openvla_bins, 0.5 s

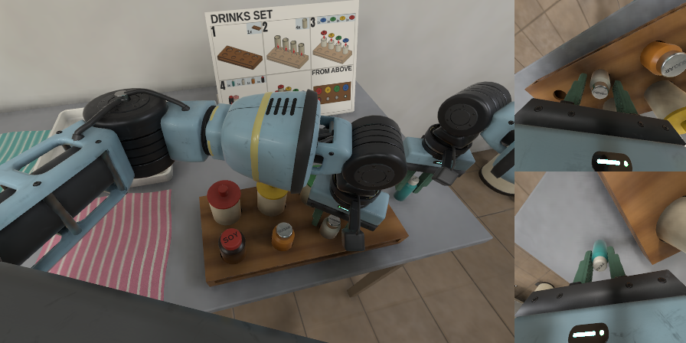R 341 32 541, 0 63 78, -98 -16 13, 26. L 143 103 463, 1 61 80, -89 -35 27, 48. Base. Head 12 52. Camera 491, 0 -62 -79

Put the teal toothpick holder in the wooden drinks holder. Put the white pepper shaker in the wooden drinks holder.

128 123 121 128 128 128 51 128 117 114 128 128 128 113 128 128 128 128 128
